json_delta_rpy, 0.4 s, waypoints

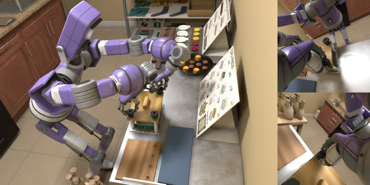R 426 -162 135, 0 -1 -100, -91 -41 0, 31, tips 13 23 124, 24 69 125, 7 69 125, -10 42 56. L 537 17 135, 0 -2 -100, 91 41 -1, 31, tips 15 -22 125, 23 -69 125, 6 -68 125, -11 -43 56. Base. Camera 727 -914 936, -24 72 -65, 97 23 -10

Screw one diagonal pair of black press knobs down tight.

{"right": {"position": {"x": 0.3, "y": -0.5, "z": -0.3}, "rotation": {"roll": 0.1, "pitch": 0.0, "yaw": 24.9}, "grip": 0.43, "thumb": {"thumb_x": 1.0, "thumb_y": -5.1, "thumb_z": 0.0}, "index": {"index_x": -0.1, "index_y": 5.2, "index_z": 0.0}, "middle": {"middle_x": 0.0, "middle_y": 6.0, "middle_z": 0.1}, "ring": {"ring_x": 0.0, "ring_y": -0.9, "ring_z": 2.5}}, "left": {"position": {"x": -0.6, "y": 0.7, "z": -0.5}, "rotation": {"roll": 1.0, "pitch": -0.2, "yaw": 25.1}, "grip": 0.43, "thumb": {"thumb_x": -0.6, "thumb_y": 4.6, "thumb_z": 0.0}, "index": {"index_x": 0.1, "index_y": -6.6, "index_z": 0.2}, "middle": {"middle_x": 0.0, "middle_y": -6.8, "middle_z": 0.2}, "ring": {"ring_x": 0.5, "ring_y": 1.0, "ring_z": 3.0}}, "base": {"forward": 0.1, "left": -0.2, "turn_left": 0.0}}
